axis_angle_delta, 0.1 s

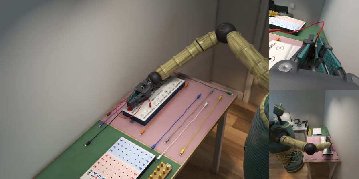R 839 -135 79, 25 96 -11, 97 -25 0, 10. Base. Camera 189 974 1270, 37 -67 -65, -90 -42 -9

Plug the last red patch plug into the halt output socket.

position: -0.1 0.0 -0.9; rotation: 0.99 -0.13 0.10 1.0; gripper: 0.0
base: 0.0 0.0 0.0
